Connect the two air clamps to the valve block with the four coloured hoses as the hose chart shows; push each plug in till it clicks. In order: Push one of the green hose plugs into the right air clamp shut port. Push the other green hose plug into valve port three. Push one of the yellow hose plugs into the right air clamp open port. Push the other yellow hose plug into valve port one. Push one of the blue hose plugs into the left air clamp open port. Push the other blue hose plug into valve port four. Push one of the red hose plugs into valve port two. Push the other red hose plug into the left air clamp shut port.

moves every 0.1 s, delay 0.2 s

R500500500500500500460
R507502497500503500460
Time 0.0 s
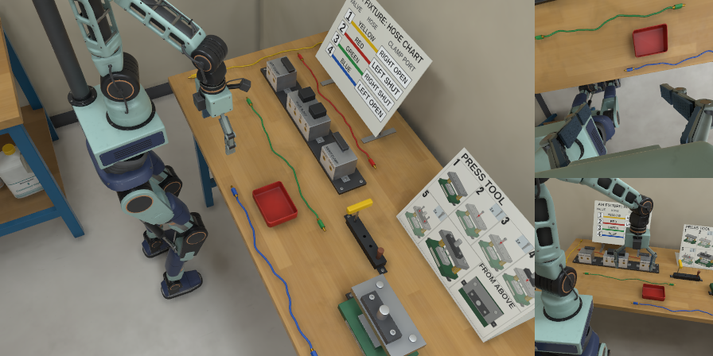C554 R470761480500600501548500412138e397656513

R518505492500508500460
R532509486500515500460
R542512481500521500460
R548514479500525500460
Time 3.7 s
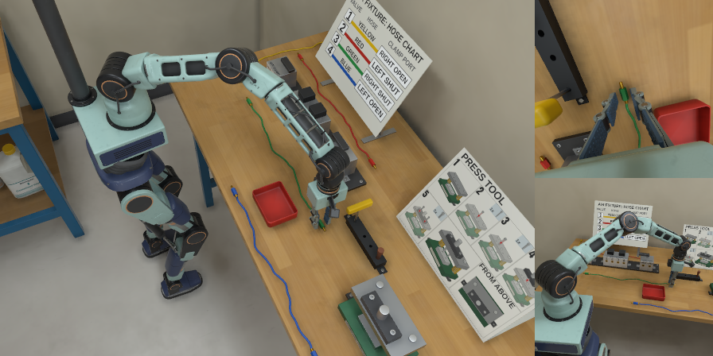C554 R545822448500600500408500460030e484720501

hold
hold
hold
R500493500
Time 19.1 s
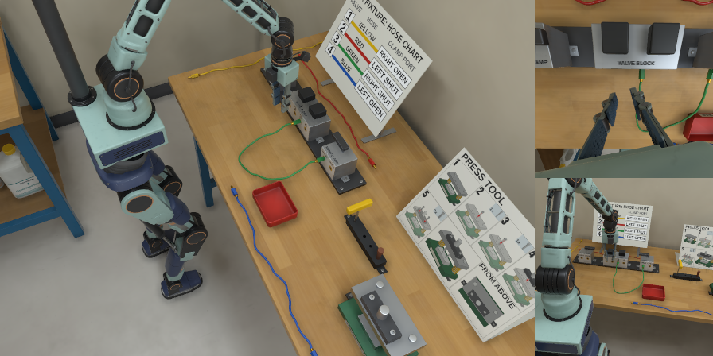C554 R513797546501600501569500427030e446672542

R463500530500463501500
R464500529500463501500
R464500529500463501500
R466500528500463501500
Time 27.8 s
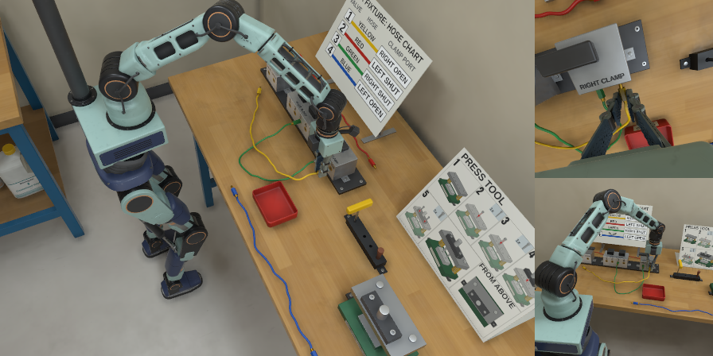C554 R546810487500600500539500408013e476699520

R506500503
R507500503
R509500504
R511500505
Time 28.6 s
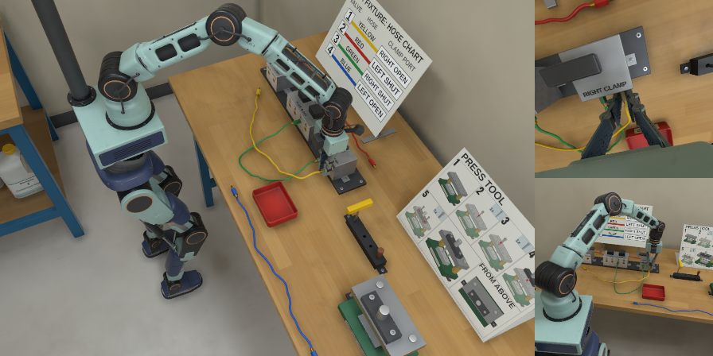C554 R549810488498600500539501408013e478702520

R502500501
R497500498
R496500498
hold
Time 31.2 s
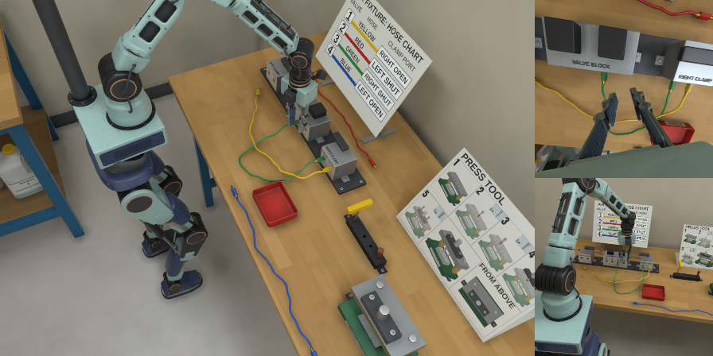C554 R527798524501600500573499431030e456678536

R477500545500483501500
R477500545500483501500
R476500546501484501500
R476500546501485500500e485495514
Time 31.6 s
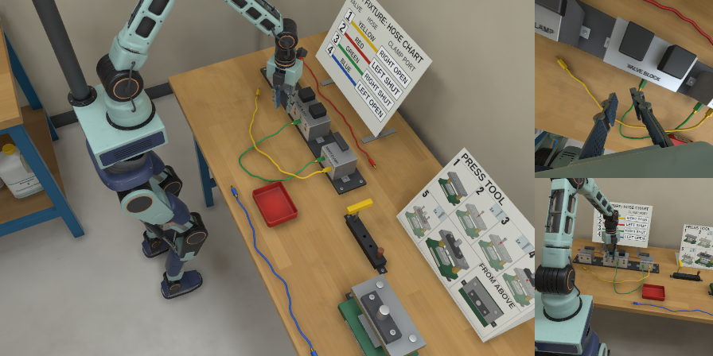C554 R516799547500600499590500456030e448674542

R476500545500486500500
R476501547500487500500
R478504544500490500500
R481515538
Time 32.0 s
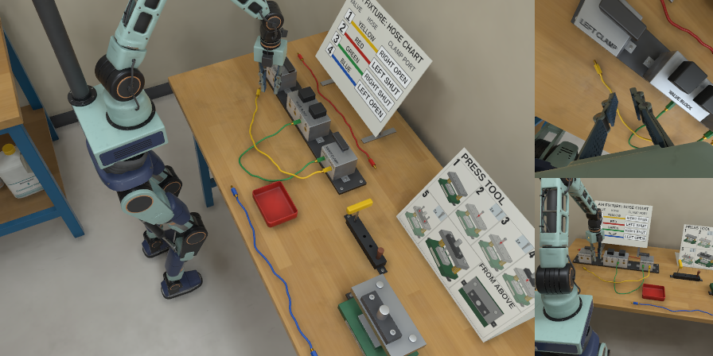C554 R505799567500600499597500477030e441672548

R485527529501498501500
R491530516
R496525506
R499513501
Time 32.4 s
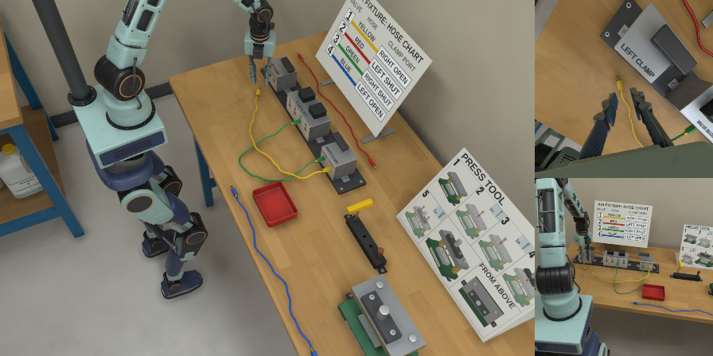C554 R497807582500600499599500485030e440674555

hold
hold
hold
R498508500
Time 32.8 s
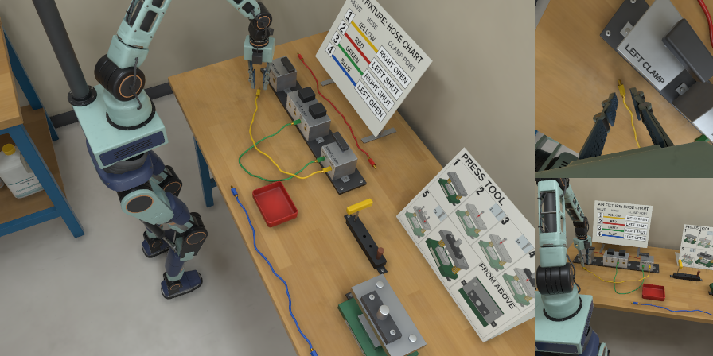C554 R497812583500600500599500485030e443677557

R496515499500501499500
R497518499
R498516500
R499514500
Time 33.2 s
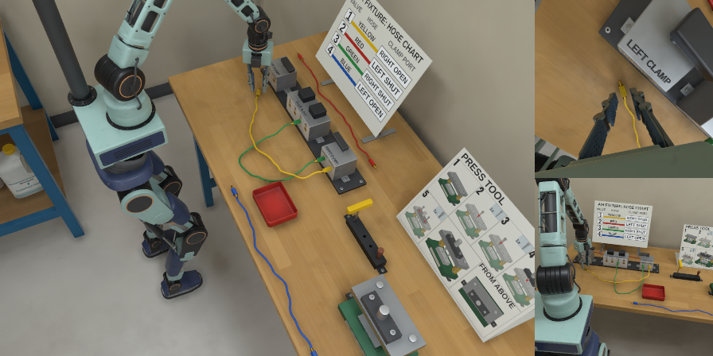C554 R496816582500600500599500484030e444678558

R500509500
R500504500
hold
hold
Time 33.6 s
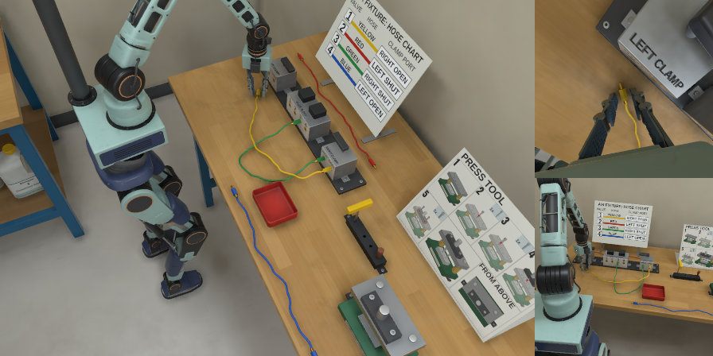C554 R496821582500600500599500484030e447681560

hold
R500500500500500500470
hold
hold
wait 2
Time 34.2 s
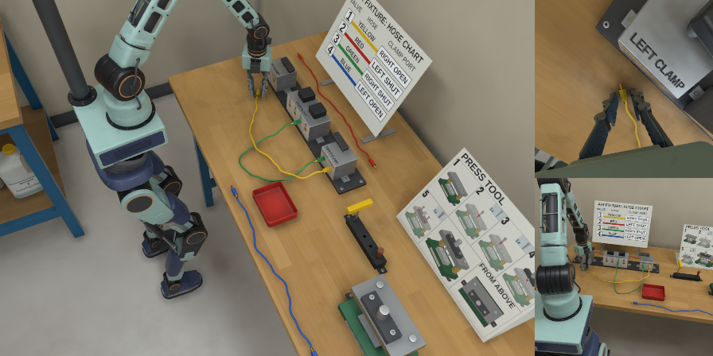C554 R495821582500600500599500484023e447681560

hold
hold
hold
R500493500
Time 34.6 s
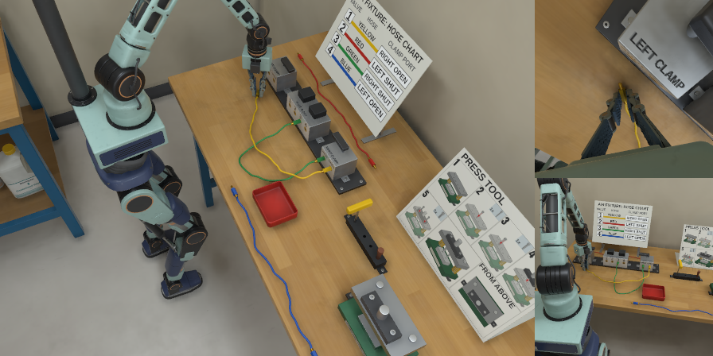C554 R496821582500600500599500484013e447682560

R500481500
R501468495
R505459489e482481485
R510462480499507501500
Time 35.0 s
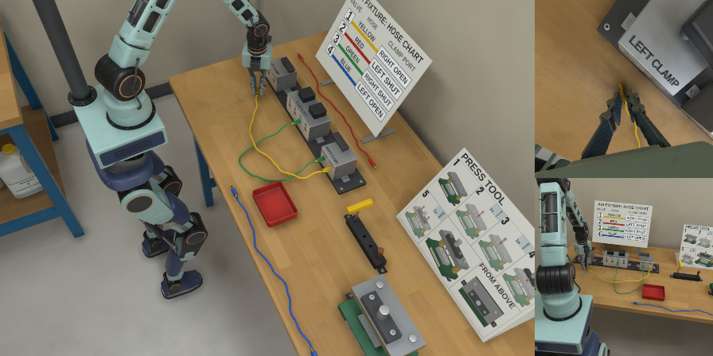C554 R496818582501600500599499484012e445679559

R514476471499520501500
R516490467500530500500
R516497468500535500500
R515501471499537500500
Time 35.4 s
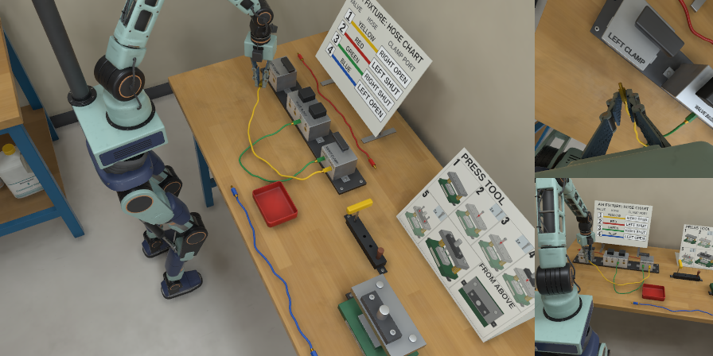C554 R499803574500600500595500470012e439673552

R515503472499537500500
R517507473500534499500
R519513474500529499500
R519517483500519500500
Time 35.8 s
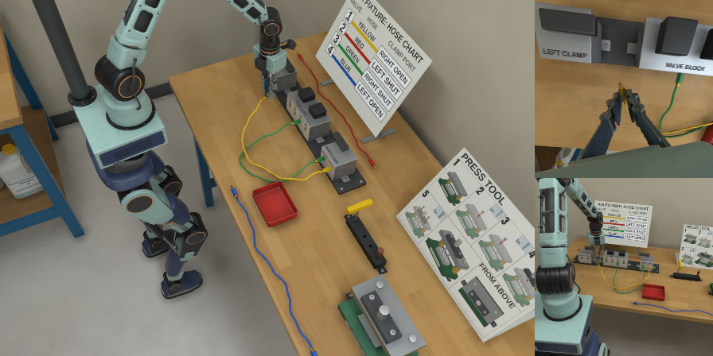C554 R506802561500600500565500424012e442674551

R516516495500508500500
R510512502
R504505503
hold
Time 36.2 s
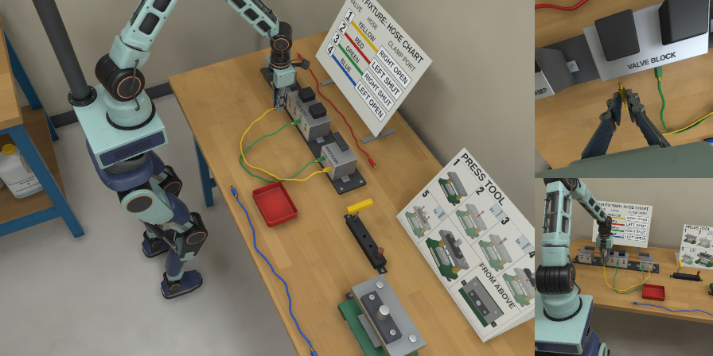C554 R513808553499600500540500408012e450679552

hold
hold
R501500501
R502501502
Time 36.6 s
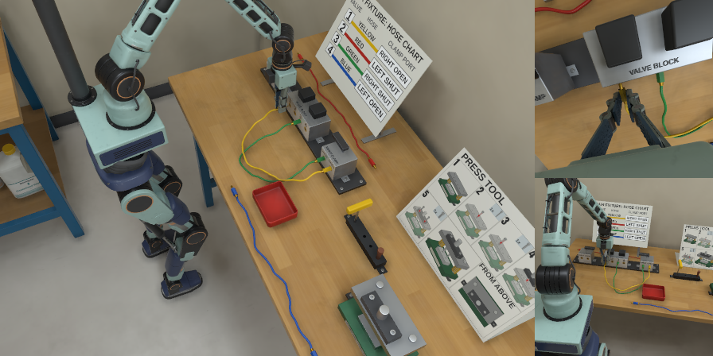C554 R515810554500600500540500408012e451680553

R503501502
R503500501
R503500501
R504500502
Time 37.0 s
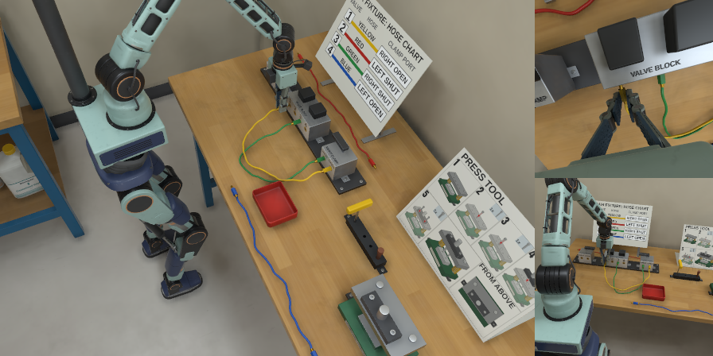C554 R516810555500600500540500408012e451681553

R506500503
R507500503
R509500504
R511500505
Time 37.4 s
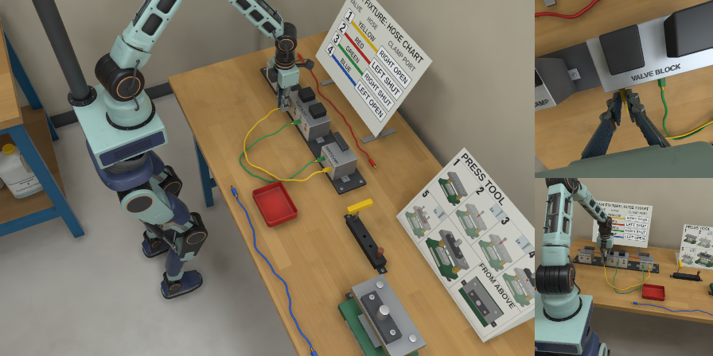C554 R517810555499600500540500408012e452682554

R511500505
R513500505
hold
R508500503
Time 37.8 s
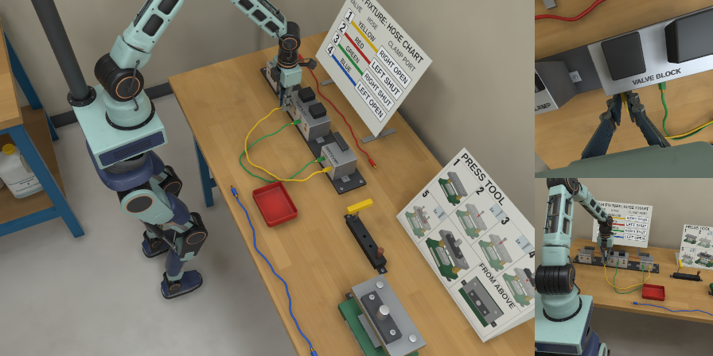C554 R519810556498600499540500408012e454684555

R502500501e495498503
R497500498e493495502
R496500498e495496499
Re499498499
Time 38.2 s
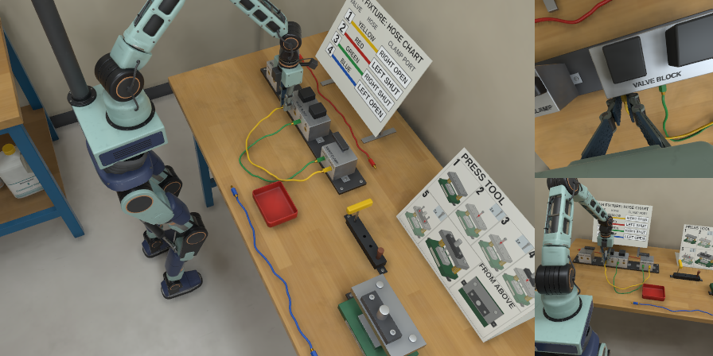C554 R520810556499600500540500408012e454684555

hold
hold
R498500499499500501517
R500499500
